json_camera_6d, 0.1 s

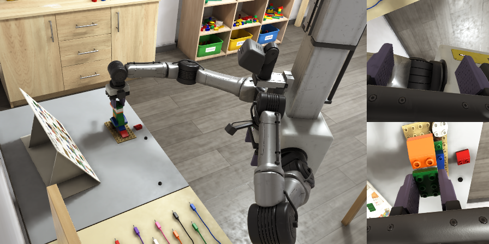R -303 -87 1655, -11 76 64, 84 -27 47, 31. L 221 88 1110, -12 76 63, -3 -64 77, 94. Base. Camera 1182, 11 -76 -64
{"right": {"position": [-0.303, -0.087, 1.655], "rotation": [-0.529, -0.593, 0.607, 0.841, -0.273, 0.467], "gripper": 0.031}, "left": {"position": [0.221, 0.088, 1.110], "rotation": [-0.992, -0.071, -0.101, -0.033, -0.641, 0.767], "gripper": 0.094}, "base": [0.000, 0.000, 0.000]}

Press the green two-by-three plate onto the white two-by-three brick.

{"right": {"position": [-0.304, -0.081, 1.660], "rotation": [-0.529, -0.595, 0.606, 0.841, -0.273, 0.467], "gripper": 0.001}, "left": {"position": [0.221, 0.088, 1.110], "rotation": [-0.992, -0.071, -0.101, -0.033, -0.641, 0.767], "gripper": 0.094}, "base": [0.000, 0.000, 0.000]}
